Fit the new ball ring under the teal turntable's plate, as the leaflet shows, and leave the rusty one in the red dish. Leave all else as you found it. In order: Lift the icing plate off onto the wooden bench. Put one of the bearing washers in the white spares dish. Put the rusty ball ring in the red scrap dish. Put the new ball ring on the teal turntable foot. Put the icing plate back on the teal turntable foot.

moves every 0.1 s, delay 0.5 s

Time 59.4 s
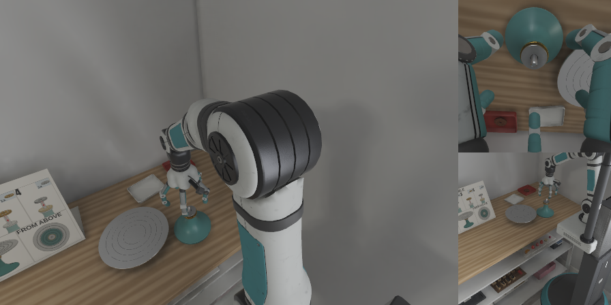C539 R460649372499600500403500523118t500433647i564479647m540554647r461554647l437480647e506534298

R502500500
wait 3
B500501500
B499504500
B497509500
B495514500
B493519500
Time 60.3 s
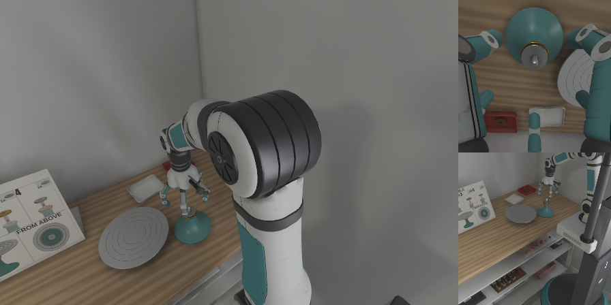C539 R460650372500600500403500523118t500433647i564479647m539554647r460554647l437480647e506534298

B492523500
B491528500
B490532500
B488536500
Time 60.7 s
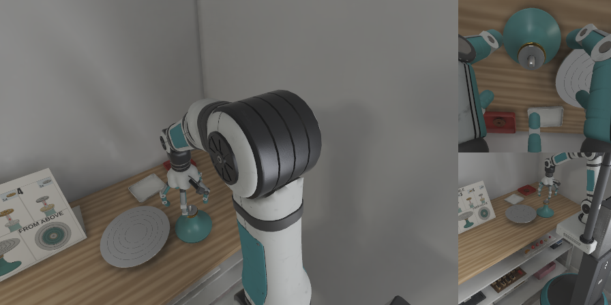C539 R460650372499600500403499523118t500433647i564479647m539554647r460554647l437480647e505534297

B486539500
B485542500
B485546500
B484549500
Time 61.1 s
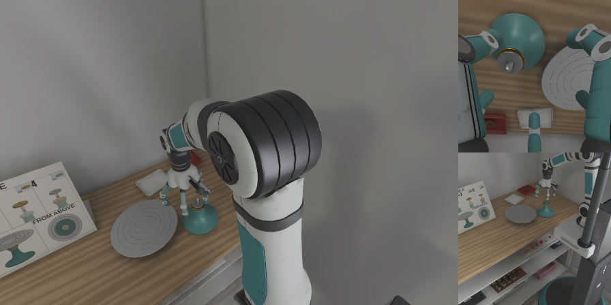C539 R460650372499600500403499523118t500433647i564479647m539554647r460554647l437480647e505534298

B483551500
B482553500
B481555500
B481557500
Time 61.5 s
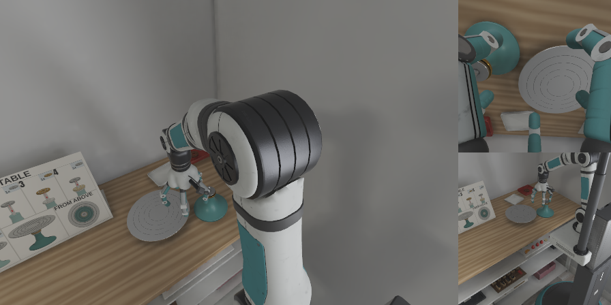C539 R460649372499600500403499523118t500433647i564479647m539554647r460554647l437480647e505534298

B481558500
B480558500
B480558500
B480558500
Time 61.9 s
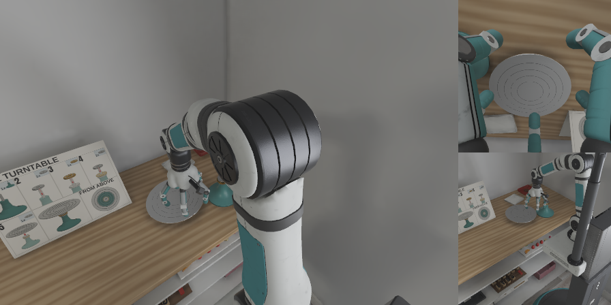C539 R460650372499600500403500523118t500433647i564479647m539554647r460554647l437480647e507534300

B481557500
B481556500
B482555500
B482554500
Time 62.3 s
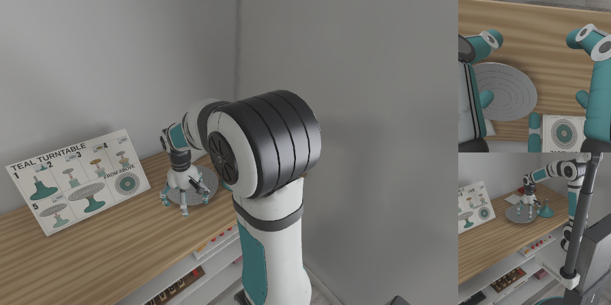C539 R460650372500600500403500523118t500433647i564479647m539554647r460554647l437480647e506534298

B483551500
B484548499
B485546500
B485543500
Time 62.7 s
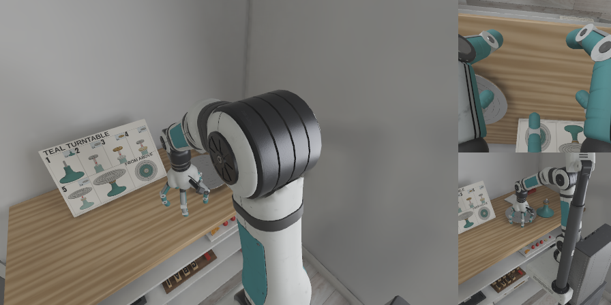C539 R460650372500600500403500523118t500433647i564479647m539554647r460554647l437480647e508534300

B486539500
B488535500
B490531500
B491527500
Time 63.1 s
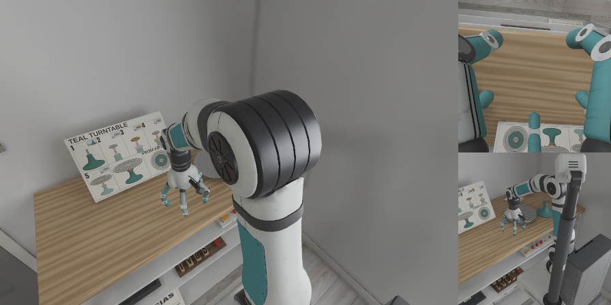C539 R460649372500600500403500523118t500433647i564479647m539554647r460554647l437480647e507534300

B492523500
B494518500
B496514500
B497509500
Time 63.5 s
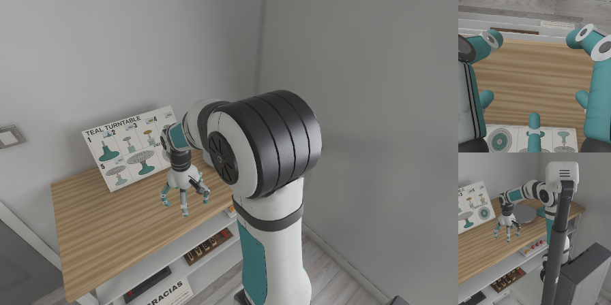C539 R460649373500600500403500523118t500433647i564479647m539554647r460554647l437480647e506534298

hold
hold
hold
hold
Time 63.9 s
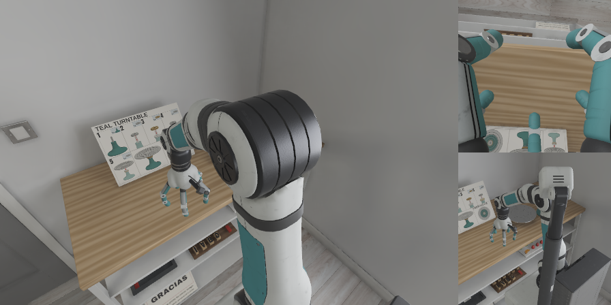C539 R460649373500600500403500523118t500433647i564479647m539554647r460554647l437480647e506534298

R500499499
hold
hold
R505502509502498500500
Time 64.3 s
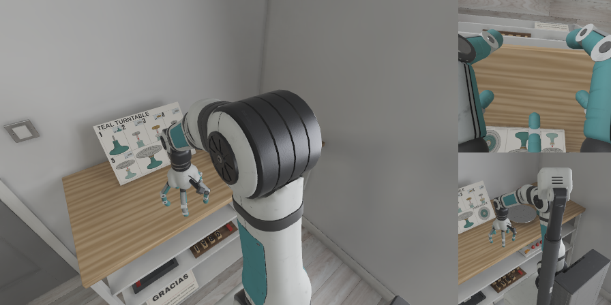C539 R460650372499600500403499523118t500433647i564479647m539554647r460554647l437480647e506534298

R509504518505495499500
R511506524507493499500
R512507527508492499500
R515509536510490499500
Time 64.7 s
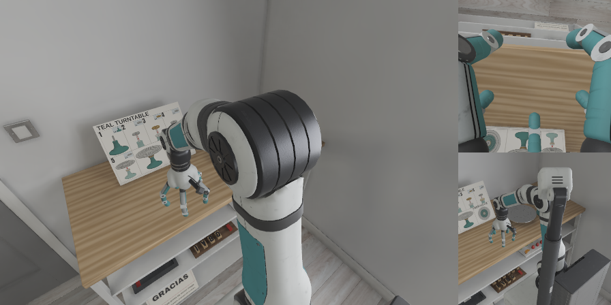C539 R460649372500600500403500523118t500433647i564479647m539554647r460554647l437480647e506534298

R518511544512488499500
R520513548514487498500
R521513549515486498500
R521512548515485498500
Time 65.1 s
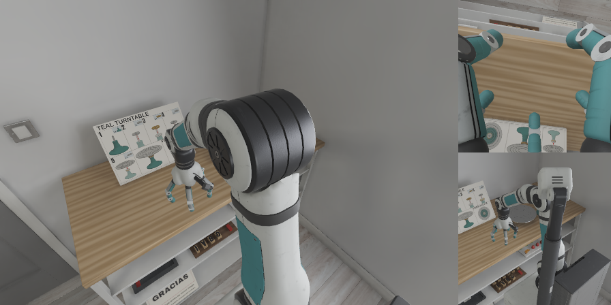C539 R464652382500600509401499513118t500433647i564479647m539554647r460554647l437479647e505535301

R523511548515485497500
R525511547515484495500
R527511546515483494500
R529510545516482493500
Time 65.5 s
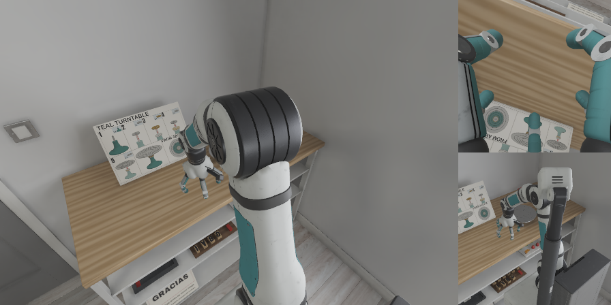C539 R472658403499596527400501494118t500433647i564479647m539554647r460554647l437479647e504538310

R530510544517481492500
R532510543518479491500
R533509541518478490500
R534509537518478489500
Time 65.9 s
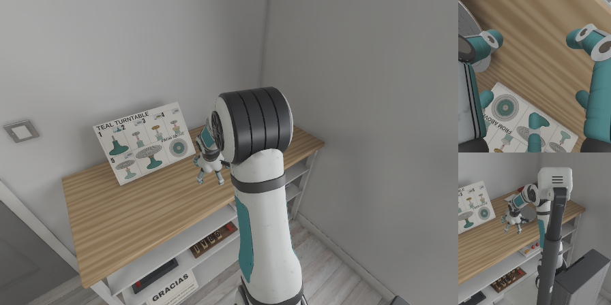C539 R482663424496589546405511471118t500433647i564479647m539554647r460554647l437479647e505542320

R535508533519478489500
R534508527520478488500
R532509521520479488500
R531510515520480488500
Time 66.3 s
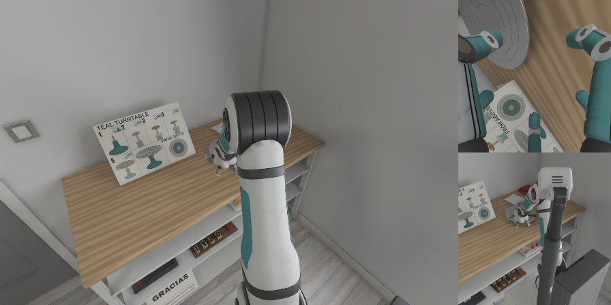C539 R493667441492578562418530452118t500433647i564479647m539554647r460554647l436479647e508546328

R530510509520480488500
R528510503520480489500
R527509497521481489500
R526509489522482490500
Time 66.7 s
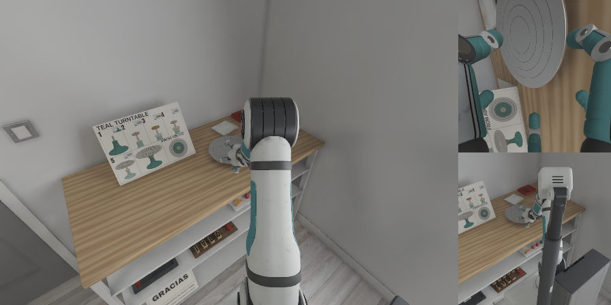C539 R508671455479559578447560440118t500433647i564479647m539554647r460554647l436479647e519556341

R525507483523484491500
R523506480524485492500
R518505482525485493500
R507505494522487494500
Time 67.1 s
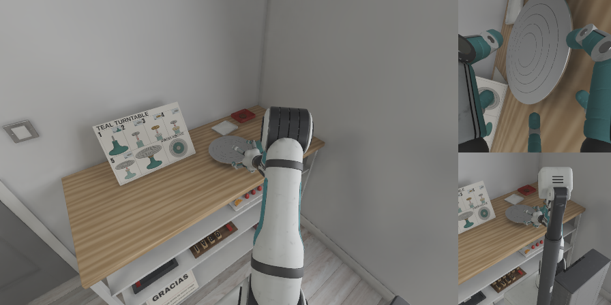C539 R518675458466543584473581448118t500433647i564479647m539554647r460554647l436479647e527564347

R496504507517491496500
R490501513509495498500
R490499511503498499500
R495498505
